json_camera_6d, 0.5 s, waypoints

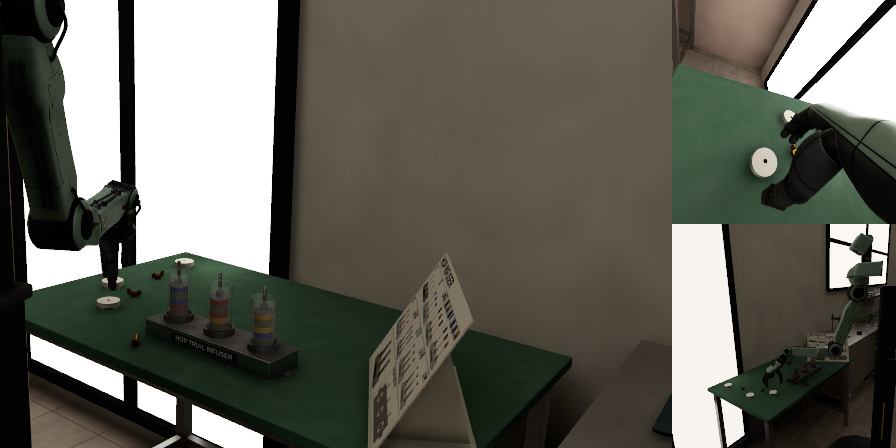R -575 136 1833, -4 97 22, -33 -22 92, 89, tips 19 2 149, 31 110 150, 8 110 150, -13 48 80. Base. Camera 660, 5 -97 -23
{"arm": {"position": [-0.575, 0.136, 1.833], "rotation": [-0.941, 0.034, -0.336, -0.335, -0.220, 0.916], "gripper": 0.089, "thumb": [0.019, 0.002, 0.149], "index": [0.031, 0.110, 0.150], "middle": [0.008, 0.110, 0.150], "ring": [-0.013, 0.048, 0.080]}, "base": [0.000, 0.000, 0.000]}

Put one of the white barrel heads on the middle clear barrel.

{"arm": {"position": [-0.588, 0.165, 1.849], "rotation": [-0.919, 0.044, -0.391, -0.390, -0.234, 0.890], "gripper": 0.089, "thumb": [0.019, 0.002, 0.149], "index": [0.031, 0.110, 0.150], "middle": [0.008, 0.110, 0.150], "ring": [-0.014, 0.048, 0.079]}, "base": [0.000, 0.000, 0.000]}
